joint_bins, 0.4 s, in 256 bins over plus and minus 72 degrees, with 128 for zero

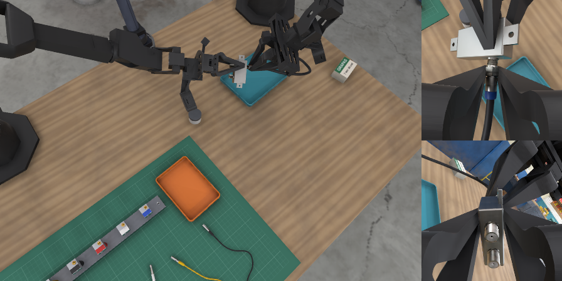R joints 73 31 95 33 -32 99, 300 128 154, 55 83 -13, 54 -23 81, 17. L joints 34 8 101 36 74 79, 320 160 154, -29 -48 -83, -84 55 -2, 10. Camera 594 -209 701, -30 28 -91, 60 80 5

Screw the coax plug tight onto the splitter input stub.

128 128 128 128 128 195 27 128 128 128 128 128 128 1
